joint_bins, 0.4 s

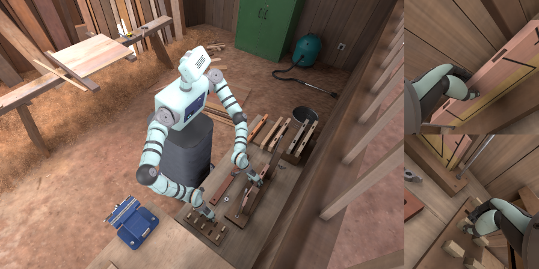R joints 74 80 -108 105 26 -34 106, 491 -372 48, 0 0 -100, 100 -1 0, 6, tips 12 31 104, 17 49 105, 4 49 105. L joints 69 3 -57 63 35 -93 101, 599 -80 114, 15 4 -99, -98 -9 -15, 20, tips 11 -32 105, 18 -64 105, 3 -65 107. Torso joints 216. Base. Camera 710 -736 1286, -38 51 -77, 80 60 0

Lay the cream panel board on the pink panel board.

157 145 119 149 163 119 105 0 128 128 128 128 128 128 128 128 128 131 129 134 132 133 121 125 105 129 138 128 128 122 128 128 123 127 128 128 128 128
